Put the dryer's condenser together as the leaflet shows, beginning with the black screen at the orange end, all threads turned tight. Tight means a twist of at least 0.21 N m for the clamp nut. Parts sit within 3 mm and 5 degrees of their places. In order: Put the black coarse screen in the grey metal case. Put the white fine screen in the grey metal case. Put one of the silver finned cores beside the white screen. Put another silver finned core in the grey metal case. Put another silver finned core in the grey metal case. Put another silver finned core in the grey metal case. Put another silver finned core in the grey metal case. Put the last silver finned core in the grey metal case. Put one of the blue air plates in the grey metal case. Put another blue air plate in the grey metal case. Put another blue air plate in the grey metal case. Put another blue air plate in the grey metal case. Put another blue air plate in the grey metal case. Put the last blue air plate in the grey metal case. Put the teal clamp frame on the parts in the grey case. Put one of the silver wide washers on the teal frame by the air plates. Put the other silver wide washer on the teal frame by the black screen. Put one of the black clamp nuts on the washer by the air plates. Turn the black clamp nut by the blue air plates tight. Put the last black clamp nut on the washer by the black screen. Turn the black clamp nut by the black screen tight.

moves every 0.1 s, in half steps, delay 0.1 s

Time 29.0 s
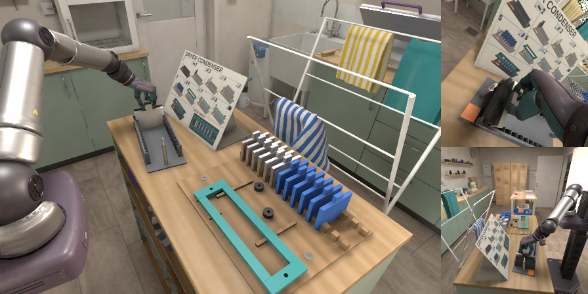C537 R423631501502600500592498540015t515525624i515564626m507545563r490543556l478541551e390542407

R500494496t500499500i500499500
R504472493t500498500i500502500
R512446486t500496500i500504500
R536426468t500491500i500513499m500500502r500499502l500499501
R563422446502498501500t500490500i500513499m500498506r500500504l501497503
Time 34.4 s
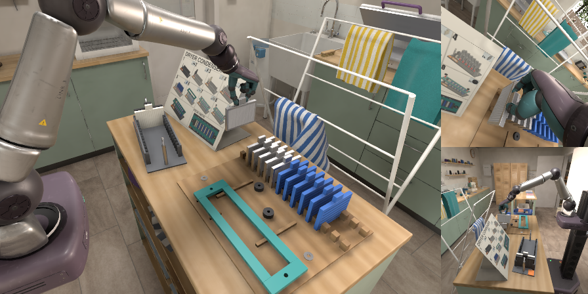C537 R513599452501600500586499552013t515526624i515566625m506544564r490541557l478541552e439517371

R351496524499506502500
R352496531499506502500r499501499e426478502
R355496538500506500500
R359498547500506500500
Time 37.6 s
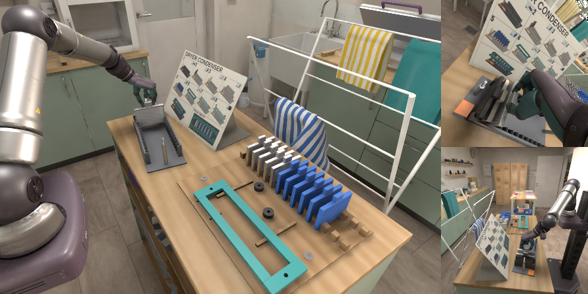C537 R425627496500600499592500539014t515526624i515566625m506545563r490542556l478542551e396535403

hold
hold
R499500497
hold
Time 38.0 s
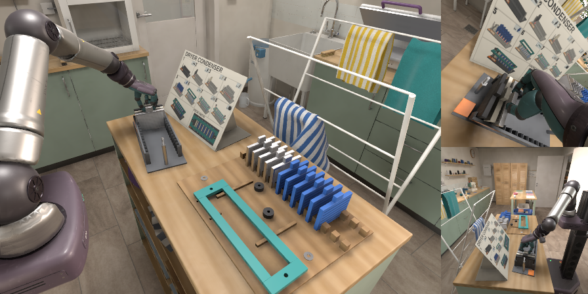C537 R425631496500600499592500539014t515526624i515566625m506545563r490542556l478542551e395537404

hold
Rt501514497i502487497r500501500
R500492496t500505499i500496499
R504470493t500499500i500501500r500499500
R512444486t500497500i500503500r500499500
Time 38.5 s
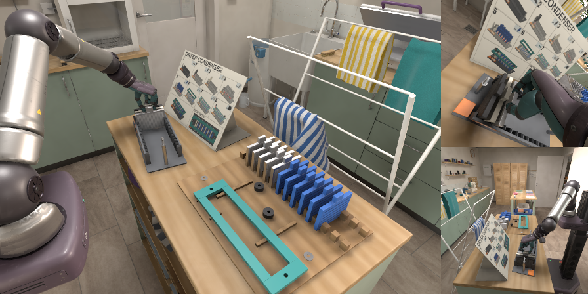C537 R425631496500600499592500539015t515526624i515567625m506545563r490543556l478542551e395537404

R538426469500498500500t500495500i500504500e527450465
R566424448t500491500i500510500m500499505r500499502l500499501e539436451
R594444427500496500500t500493500i500508500m500500506r500499506l501498505
R610466415500494500500m500500506l500499504
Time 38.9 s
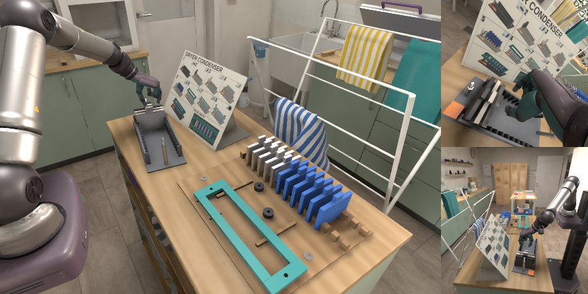C537 R431621491500600499592500540026t515519624i515575625m506544566r490541558l478541552e398531400

R618484408500494500500m500500506
R621492407500494500500m500499505r500500502l500500502
R622496405500494500500r500500502
R623498404500494500500r500500502
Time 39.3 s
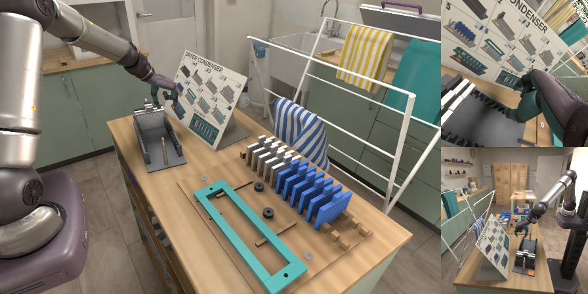C537 R449618478500600499590500543029t515516624i515577625m506543573r490541563l478540556e406521391

R623498404500494500500r500500502l501500502
R623498404500494500500r500500502
R623498404500494500500
R624498406500494500500l500499501
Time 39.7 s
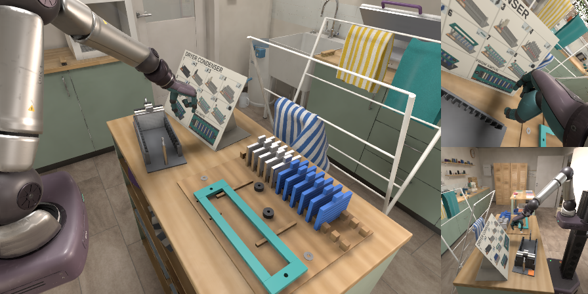C537 R469618463500600499589500546029t515516624i515577625m506543574r490541565l479540559e414516383

R629500421
R636502437502494501500
R644504452
R649504460503494499500
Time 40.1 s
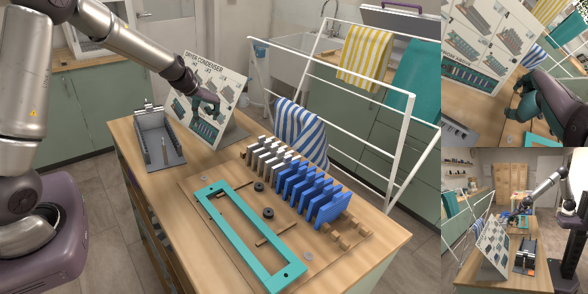C537 R489619452500600499587501549029t515516624i515577625m506543574r490540566l478539559e424515377

R651504463501494498500
R651504468501494498500
R651506468500494500500
R647510468502494501500
